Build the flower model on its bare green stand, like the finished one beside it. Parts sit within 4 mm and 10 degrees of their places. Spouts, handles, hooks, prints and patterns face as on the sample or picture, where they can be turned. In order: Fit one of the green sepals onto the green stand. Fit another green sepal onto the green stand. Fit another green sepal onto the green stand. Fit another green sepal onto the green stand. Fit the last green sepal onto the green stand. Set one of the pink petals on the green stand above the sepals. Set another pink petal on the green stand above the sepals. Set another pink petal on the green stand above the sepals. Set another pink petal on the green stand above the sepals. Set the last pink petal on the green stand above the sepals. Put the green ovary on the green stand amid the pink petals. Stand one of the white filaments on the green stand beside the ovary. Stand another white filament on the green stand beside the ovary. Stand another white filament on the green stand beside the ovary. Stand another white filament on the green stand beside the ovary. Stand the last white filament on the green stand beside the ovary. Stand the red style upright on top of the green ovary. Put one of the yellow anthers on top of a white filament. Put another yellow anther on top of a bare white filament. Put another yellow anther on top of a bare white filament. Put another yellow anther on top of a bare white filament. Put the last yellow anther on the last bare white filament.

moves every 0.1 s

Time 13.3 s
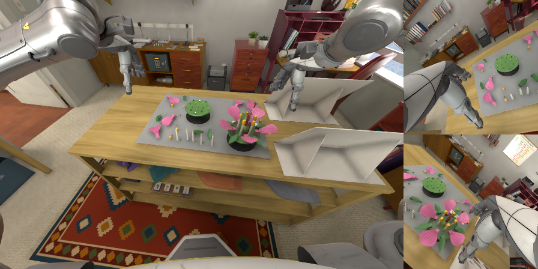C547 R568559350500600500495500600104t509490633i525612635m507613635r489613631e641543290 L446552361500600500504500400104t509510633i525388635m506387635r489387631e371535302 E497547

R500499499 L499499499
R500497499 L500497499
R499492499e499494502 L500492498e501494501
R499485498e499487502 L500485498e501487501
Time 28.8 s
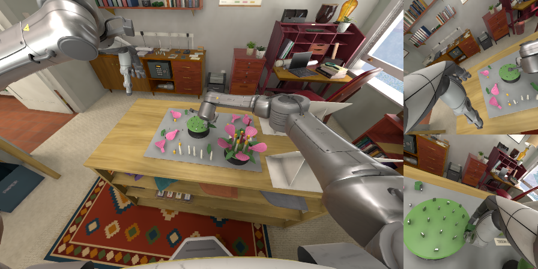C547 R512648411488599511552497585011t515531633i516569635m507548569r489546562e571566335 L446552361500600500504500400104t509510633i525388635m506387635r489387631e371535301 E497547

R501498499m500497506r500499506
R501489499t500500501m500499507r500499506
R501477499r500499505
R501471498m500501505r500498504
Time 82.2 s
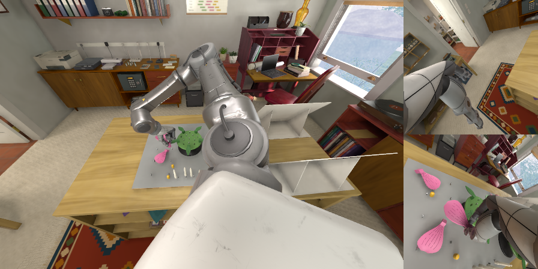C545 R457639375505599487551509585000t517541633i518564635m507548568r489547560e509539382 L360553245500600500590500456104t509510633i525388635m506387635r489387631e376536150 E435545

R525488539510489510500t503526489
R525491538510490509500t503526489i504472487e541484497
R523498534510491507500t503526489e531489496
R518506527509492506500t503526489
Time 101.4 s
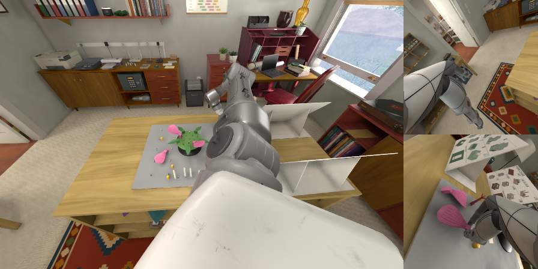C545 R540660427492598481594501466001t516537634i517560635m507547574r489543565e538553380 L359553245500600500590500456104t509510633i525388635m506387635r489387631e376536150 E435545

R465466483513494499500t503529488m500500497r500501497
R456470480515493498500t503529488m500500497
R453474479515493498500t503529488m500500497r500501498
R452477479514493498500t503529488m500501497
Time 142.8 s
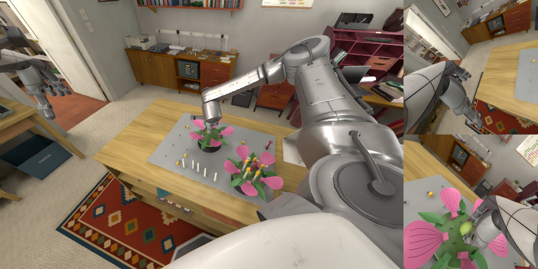C547 R515638390500600500523500597017t515526634i517571635m507549567r489547560e578534354 L402552332500600500541500409104t509510633i525388635m506387635r489387631e354535248 E475547

R501509499t504531490
Rt504531490
R501499499t504531490
Rt504531490
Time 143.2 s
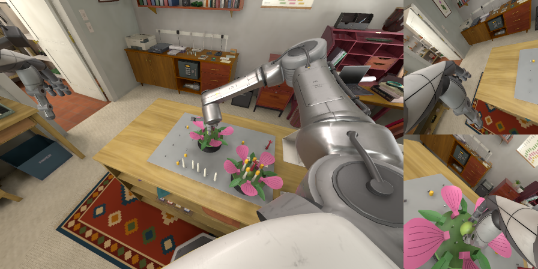C547 R514641390500600500522500598017t515526634i517571635m507549567r489547560e577536354 L402552332500600500541500409104t509510633i525388635m506387635r489387631e354535249 E475547

Rt504531490
Rt504531490
R501499498t504531489
Rt504531489
R501499499t504531490
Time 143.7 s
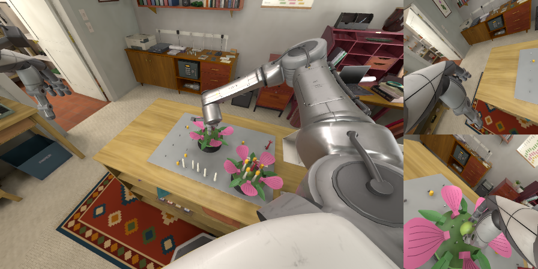C547 R514641390500600500522500598017t515526634i517571635m507549567r489547560e577536354 L402552332500600500541500409104t509510633i525388635m506387635r489387631e354535248 E475547

Rt503531490
Rt503531490
Rt503531490
R501500499t503531490
R501502499t503531490
R501503500t503531490
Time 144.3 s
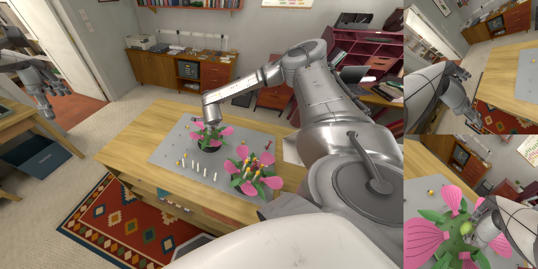C547 R515641390500600500522500598017t515526634i517571635m507549567r489547560e577537354 L402552332500600500541500409104t509510633i525388635m506387635r489387631e354535249 E475547

R501502499t503531490
R501502499t503531490
R500504499t503531490
R500504499t503531490
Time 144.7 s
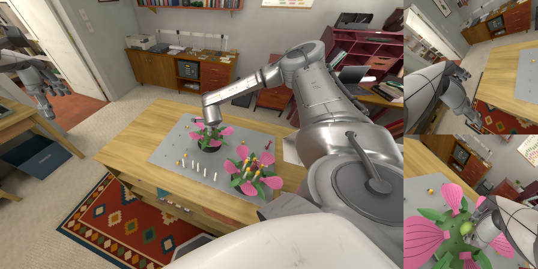C547 R515643390500600500522500598017t515526634i517571635m507549567r489547560e577538355 L402552332500600500541500409104t509510633i525388635m506387635r489387631e354535248 E475547

Rt503531490
Rt503531490
Rt503531490
Rt503531490
R500501499t503531490
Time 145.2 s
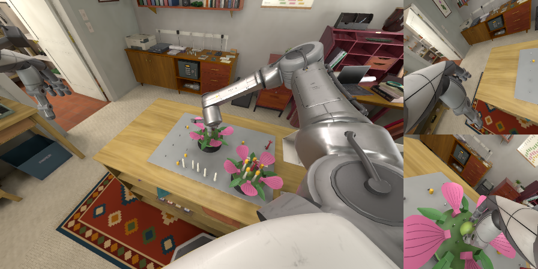C547 R515644391500600500522500598017t515526634i517571635m507549567r489547560e576538355 L402552332500600500541500409104t509510633i525388635m506387635r489387631e354535249 E475547

R500504499499500498500t503531489
R501507499t503531489
R501509499t503531490
R501510498t503531490
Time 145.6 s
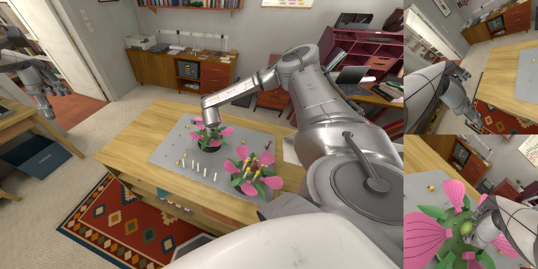C547 R515646391502600499522501598017t515526634i517571635m507549567r489547560e575540355 L402552332500600500541500409104t509510633i525388635m506387635r489387631e354535249 E475547

R502508498t503531490
R502509498t503531490i505471489
Rt503530490
Rt503530490i503470488
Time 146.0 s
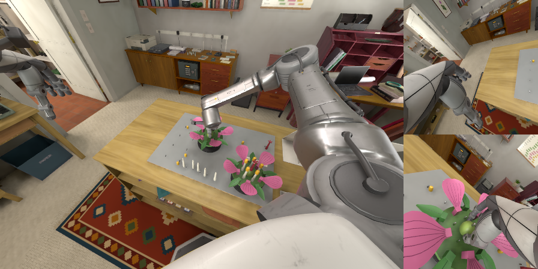C547 R515646391502600500522500597017t515527634i526571635m507549567r489547560e575540356 L401552332500600500541500409104t509510633i525388635m506387635r489387631e354535250 E475547

Rt503530490
Rt503530490i492473489
R495505499t501515496i486484494
R495500499t500499500i496498500
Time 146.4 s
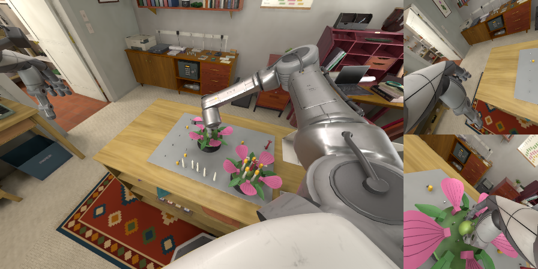C547 R515646391502600499522500598017t515526634i527570635m507549567r489547560e575540356 L401552333500600500541500409104t509510633i525388635m506387635r489387631e354535250 E475547

R496498499i502500500
Ri503501500
Rt500501500i501501500
Rt500500499i500503500m500500501
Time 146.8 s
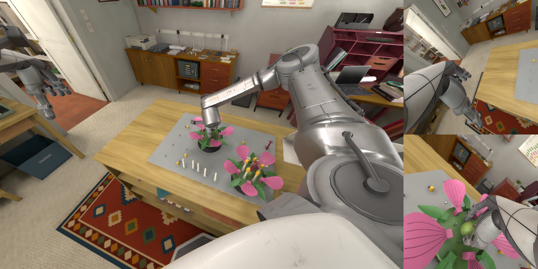C547 R515646391502600499522501598019t514524634i531570635m507549567r489547560e575540355 L402552332500600500541500409104t509510633i525388635m506387635r489387631e354535249 E475547

Rt500496500i496507501m500499505r500498505
Ri496505501m500499505
Rt500498501i493504501m500499507r500498506
Ri494504500m500499505r500499504
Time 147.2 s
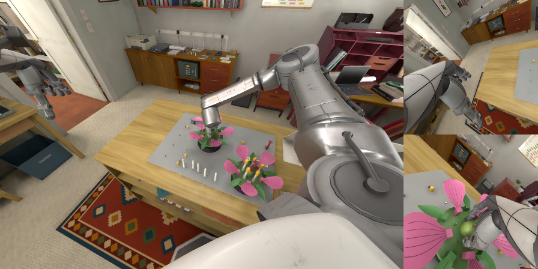C547 R515646391502600499522501598024t514521634i525575636m507547575r489544566e575540355 L402552332500600500541500409104t509510633i525388635m506387635r489387631e354535249 E475547

Ri495504500
R501491498t501504500i493500499m500500505r500499504
R500474497t501505499i495497499m500500504
R496463490t501514497i498488497m500501500r500500501e504475496
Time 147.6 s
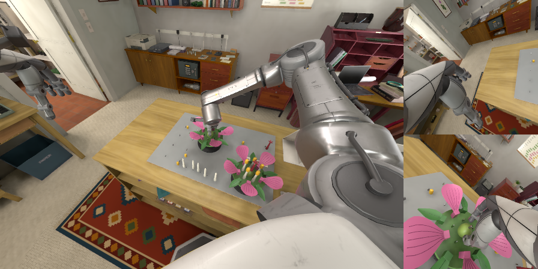C547 R514639390502600499522500598020t514525634i517576635m507547580r489543571e576537354 L402552332500600500541500409104t509510633i525388635m506387635r489387631e354535248 E475547

R489460477500499500500t500502500i499499500m500500501r500500501
R481470464500499500500t500504500i500496500m500500501r500501500
R476485455t499495501i499505501r500500501
R474499451500499500500
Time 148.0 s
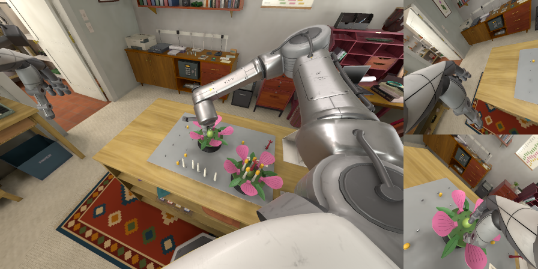C547 R506629375501600500521500598016t515528634i517574635m507547580r489544571e573529355 L402552332500600500541500409104t509510633i525388635m506387635r489387631e354535249 E475547

R474507451
R474512451
R475515451
R478518455500499501500
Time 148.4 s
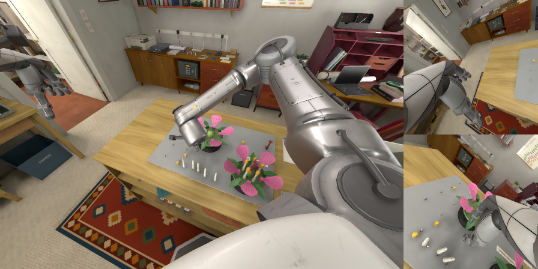C547 R496634356501600500520500598019t515526634i517576635m507547580r489543571e557535358 L402552332500600500541500409104t509510633i525388635m506387635r489387631e354535249 E475547

R481521463
R488523474
R494521486
R499514495
